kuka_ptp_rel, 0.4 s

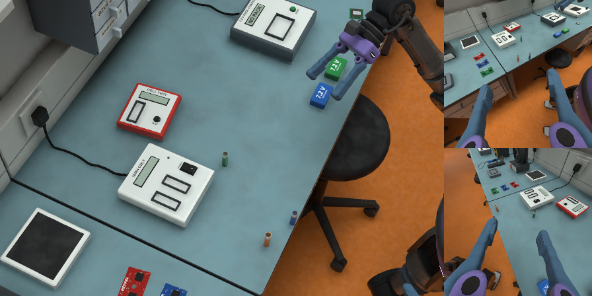R joints -22 23 70 139 -91 94 -8, 290 -448 234, 79 31 -53, 19 -94 -27, 74. L joints 45 41 -35 127 -96 69 1, 416 66 277, 20 -81 -54, -93 -34 16, 100. Torso joints 291. Camera 833 337 1374, -20 -51 -84, -95 33 3

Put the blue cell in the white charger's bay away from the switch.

R: PTP_REL {A1 1.32, A2 2.27, A3 -22.65, A4 -0.32, A5 -17.39, A6 -6.16, A7 -4.51}
R: GRIP(50.2)
L: PTP_REL {A1 -0.02, A2 0.04, A3 0.03, A4 0.06, A5 0.01, A6 -0.01, A7 0.01}
